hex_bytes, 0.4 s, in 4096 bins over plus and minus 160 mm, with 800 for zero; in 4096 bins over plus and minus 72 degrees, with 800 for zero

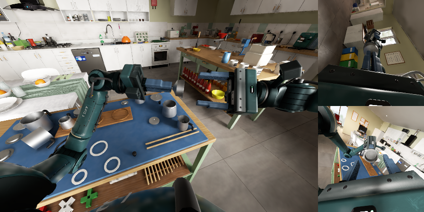R 117 144 254, -98 0 18, 14 -65 75, 69. L 25 148 274, 98 0 -19, -7 -91 -40, 5. Base. Head 11 39. Camera 1315, 0 62 78, 100 0 0

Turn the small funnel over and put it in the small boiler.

7E87F68698008008005FD801806801800800800FF5800800800800800
